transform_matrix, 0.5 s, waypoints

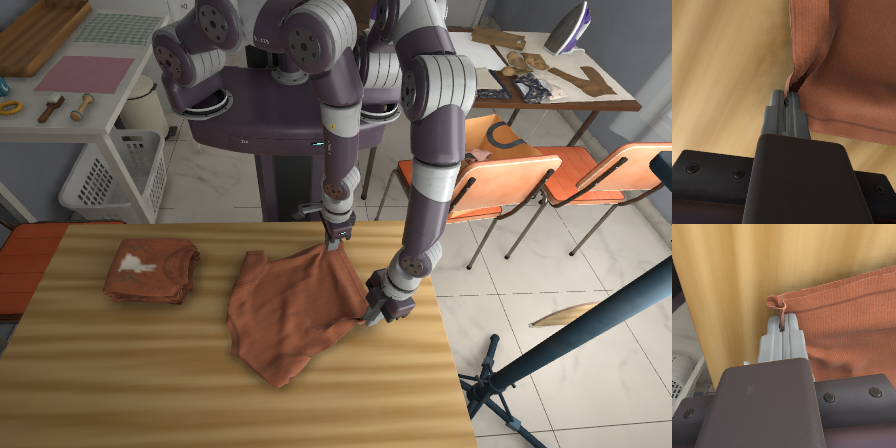R 252 100 812, -1 -2 -100, 97 25 -1, 3. L 454 175 813, 10 -25 -96, -93 -36 0, 3. Base. Camera 759 20 1528, -62 11 -78, 7 99 8
right matrix: -0.252 0.968 -0.007 0.252 0.968 0.252 -0.023 0.100 -0.020 -0.012 -1.000 0.812; gripper: 0.003
left matrix: 0.343 -0.934 0.096 0.454 -0.901 -0.356 -0.249 0.175 0.267 -0.002 -0.964 0.813; gripper: 0.003
base: 0.000 0.000 0.000

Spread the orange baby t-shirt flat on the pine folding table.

right matrix: -0.252 0.967 -0.020 0.247 0.967 0.252 -0.026 0.110 -0.020 -0.026 -0.999 0.799; gripper: 0.002
left matrix: 0.343 -0.934 0.094 0.452 -0.902 -0.356 -0.245 0.186 0.263 -0.001 -0.965 0.802; gripper: 0.001
